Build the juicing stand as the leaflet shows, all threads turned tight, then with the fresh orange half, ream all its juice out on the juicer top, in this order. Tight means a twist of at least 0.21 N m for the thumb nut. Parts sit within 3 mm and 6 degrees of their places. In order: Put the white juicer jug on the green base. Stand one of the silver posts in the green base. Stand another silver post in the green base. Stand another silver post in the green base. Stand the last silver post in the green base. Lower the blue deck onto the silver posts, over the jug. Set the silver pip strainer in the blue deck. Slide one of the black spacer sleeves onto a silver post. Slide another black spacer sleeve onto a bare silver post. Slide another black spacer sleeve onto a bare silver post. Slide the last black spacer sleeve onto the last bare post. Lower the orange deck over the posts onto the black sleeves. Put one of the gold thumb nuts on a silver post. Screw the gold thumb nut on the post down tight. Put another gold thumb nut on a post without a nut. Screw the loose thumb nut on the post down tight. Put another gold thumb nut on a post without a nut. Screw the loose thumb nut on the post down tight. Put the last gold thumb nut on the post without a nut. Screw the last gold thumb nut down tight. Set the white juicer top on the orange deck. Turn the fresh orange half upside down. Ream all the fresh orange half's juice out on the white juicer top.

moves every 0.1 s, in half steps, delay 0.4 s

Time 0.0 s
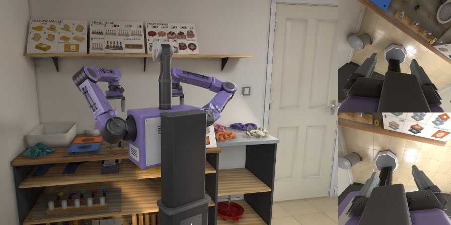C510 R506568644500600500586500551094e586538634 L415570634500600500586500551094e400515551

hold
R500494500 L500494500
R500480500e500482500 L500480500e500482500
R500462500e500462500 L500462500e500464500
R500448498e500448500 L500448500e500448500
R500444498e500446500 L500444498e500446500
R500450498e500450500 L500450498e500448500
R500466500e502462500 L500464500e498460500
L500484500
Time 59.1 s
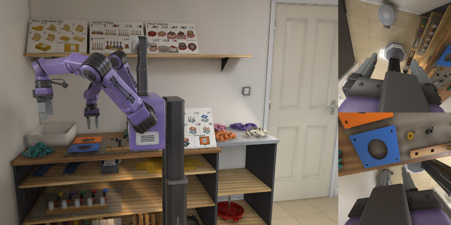C510 R372601660500600500599500516039e424491623 L358558537500600500483500598094e430503494

R502500501 B478500500
B468500501
B458500501
B449500501
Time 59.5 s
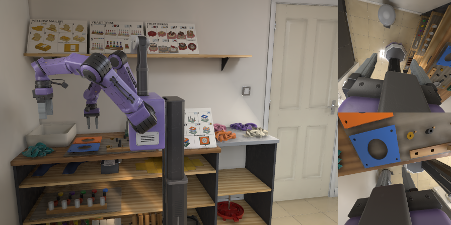C510 R372601659500600500599500516039e425491623 L358558537500600500482500598094e430503494

B442500501
B437500501
B433500501
B431500501
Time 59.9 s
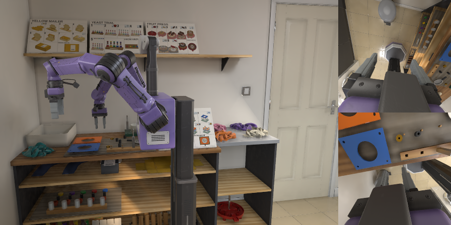C510 R384602661501600500599499516039e437491625 L370558539500600500482500598094e442503496

B432500501
B434500501
B438500501
B444500501
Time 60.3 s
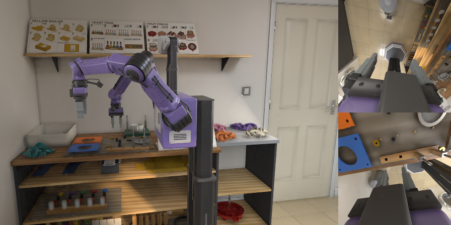C510 R414601667500600500599500517039e463491630 L400558544500600500482500598094e469503501

B451500500
B460500500
B470500500
B480500501
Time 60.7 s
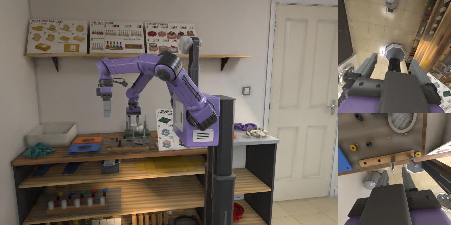C510 R438601671500600500599500517039e490491635 L425557548500600500482500598094e496503506

hold
hold
hold
hold
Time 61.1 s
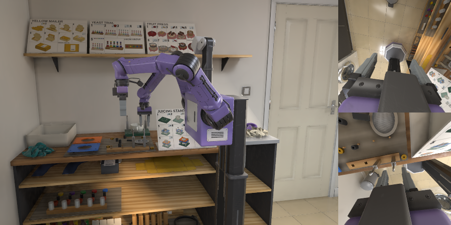C510 R456601674500600500599500517039e508491638 L442557552500600500482500598094e514503509

hold
hold
hold
hold
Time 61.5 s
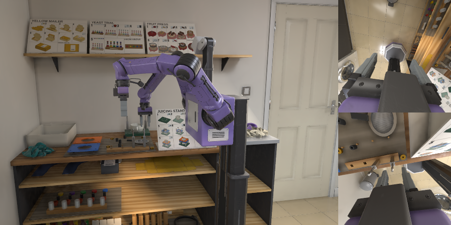C510 R457602674500600500599500517039e510491638 L443558551500600500482500598094e516503509

hold
hold
hold
R494518498
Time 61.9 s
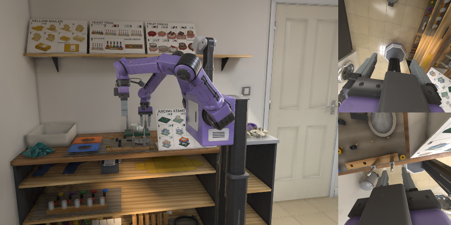C510 R458601674500600500599500517039e510491638 L444558552500600500482500598094e516503509

R489536495
R485552494
R488556497
R494556498
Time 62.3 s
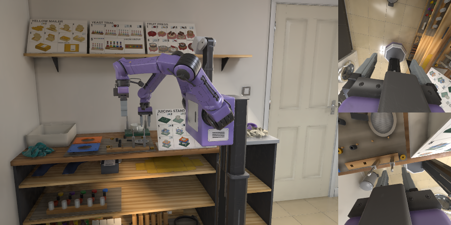C510 R457601674500600500599500517039e510491638 L444558552500600500482500598094e516503509

R498554499499500502500
R501552498
R500550500
R500548500
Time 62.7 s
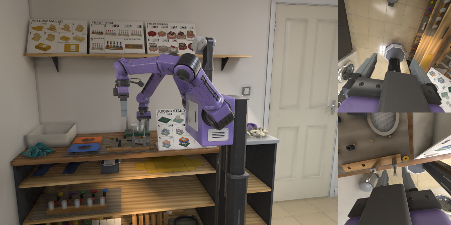C510 R455610673501600500599499517039e503493641 L443558552500600500482500598094e516503509

R500542500
R500526500
hold
hold
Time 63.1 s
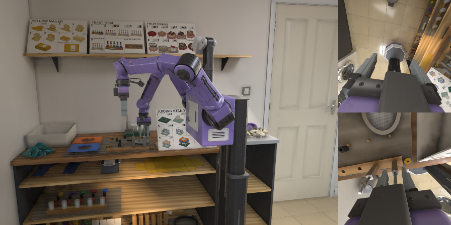C510 R455620673500600500599500517039e496496644 L444558552500600500482500598094e516503509

hold
R500500500500500500460
hold
hold
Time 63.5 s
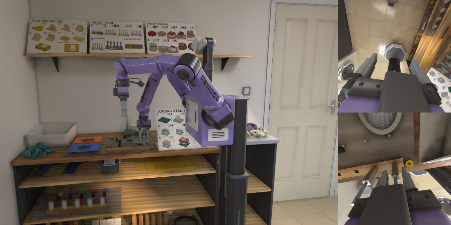C510 R455624673500600500599500517039e492499647 L444558552500600500482500598094e516503509

hold
R500490500
R500470500
R500444511
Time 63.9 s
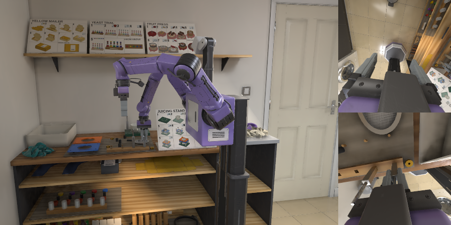C510 R455624673500600500599500517017e492499647 L444558552500600500482500598094e516503509

R500424526
R498416551
R497420579
R495430600
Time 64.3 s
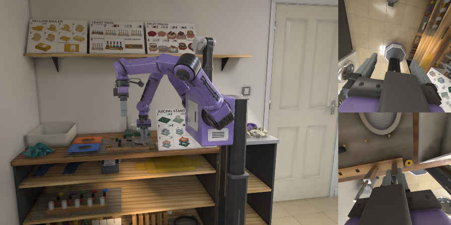C510 R455623673500600500599500517017e493498646 L443558552500600500482500598094e516503509

R495438611
R493444616
R495454621
R496468624e479512565
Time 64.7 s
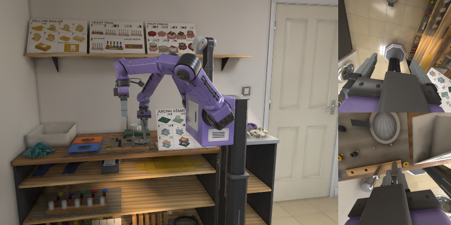C510 R455607683500600500599500517017e501493646 L444558551500600500482500598094e516503509

R494482628
R494496630
R494506630
R494516630
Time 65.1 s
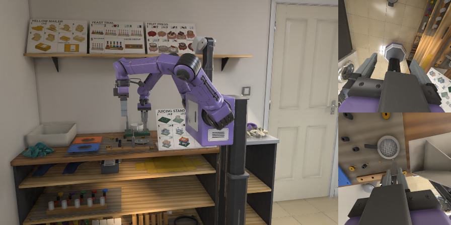C510 R453598703500600499599500517017e502492656 L444558552500600500482500598094e516503509

R494522628502498501500
R495528626
R495530626
R495530626
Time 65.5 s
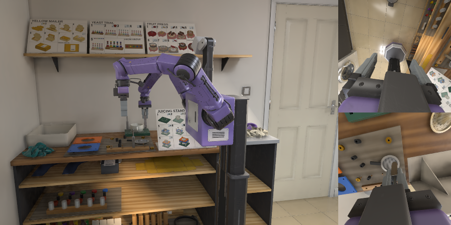C510 R452597726500600499599500517017e497496669 L444558552500600500482500598094e516503509

R495530626
R493534621
R492540612
R496544587
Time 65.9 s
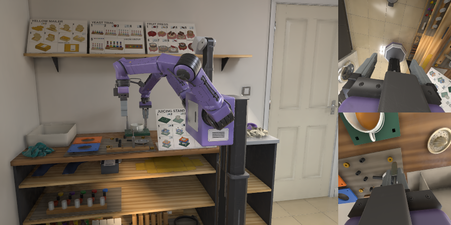C510 R451602748500600499598500518017e493505686 L444558552500600500482500598094e516503509

R498546551
R500538522
R498522504
hold
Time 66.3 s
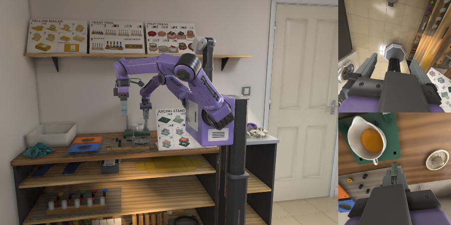C510 R450608767500600499598500518017e491520702 L444558552500600500482500598094e516503509

hold
hold
hold
hold
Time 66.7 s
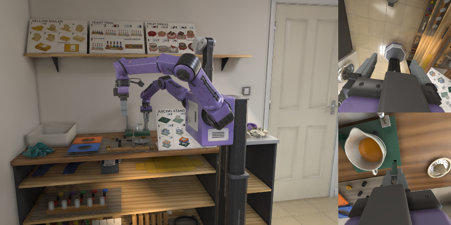C510 R450615774500600500598500518017e491529707 L444558552500600500482500598094e516503509

hold
hold
hold
hold
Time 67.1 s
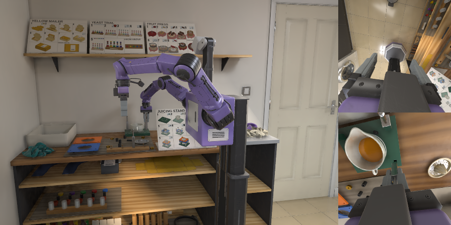C510 R450615774500600500598500518017e491529707 L444558552500600500482500598094e516503509

R503512497
R504528495
R507538494
R503538497
R503534499
R501528498
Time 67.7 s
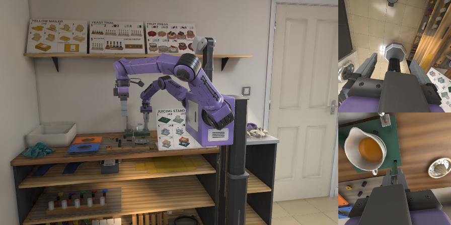C510 R450616774500600500598500518017e491529707 L444558552500600500482500598094e516503509

R501516498
hold
hold
hold
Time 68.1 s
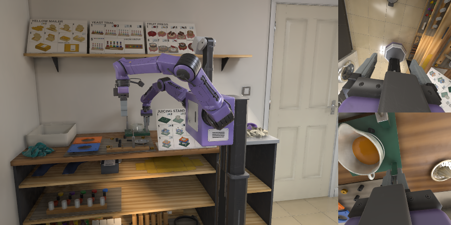C510 R451623773500600500598500518017e490532708 L444558552500600500482500598094e516503509

hold
R500502500500500500516
hold
hold
hold
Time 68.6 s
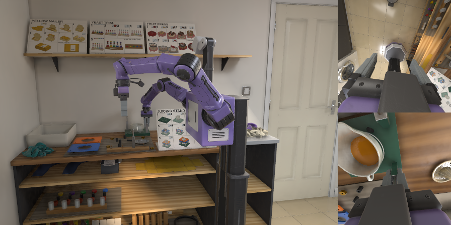C510 R451625773500600500598500518017e490533709 L444558552500600500482500598094e516503509

R500486500
R501464498
R501432498
R501402498
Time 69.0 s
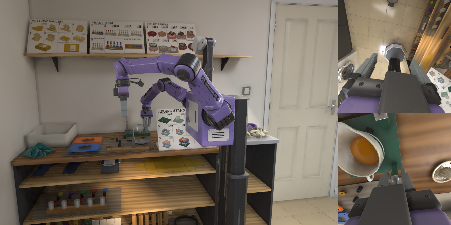C510 R451625773500600500598500518033e490533709 L444558552500600500482500598094e516503509

R497388486
R495392461
R491418427
R487450397
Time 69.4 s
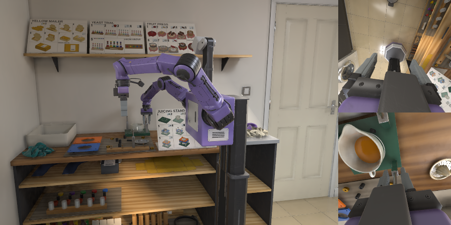C510 R451618773499600500598501518033e490530708 L444558552500600500482500598094e516503509

R484478376
R484492368
R483496365499500497506e493448408
R483498365e495456409
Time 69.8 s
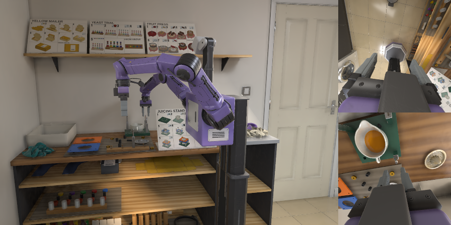C510 R449600765499600500598501518033e493518701 L444558552500600500482500598094e516503509

R483500365e498462410
R483500365e504468413
R483500365e506472414
R483500365
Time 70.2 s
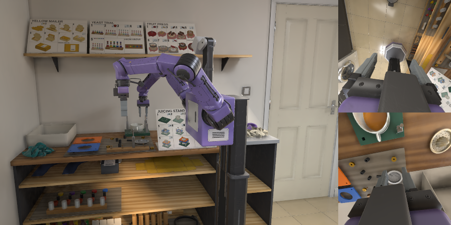C510 R446598743500600501598500518039e492505685 L444558552500600500482500598094e516503509

R483502365
R483502365
R483502365
R483502365
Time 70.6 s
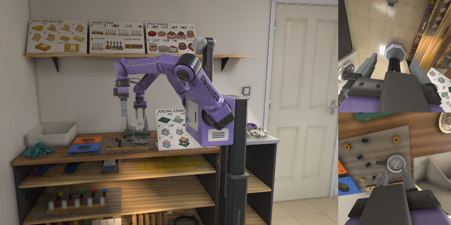C510 R444598722500600501598500518039e492499669 L444558552500600500482500598094e516503509

R482506367
R482508371
R485514390
R490518416
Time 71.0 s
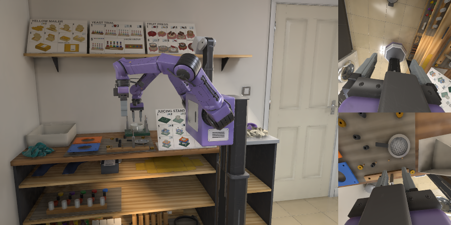C510 R440598696500600501598500518039e495496655 L444558552500600500482500598094e516503509

R494518448
R497512475
R499506491
hold
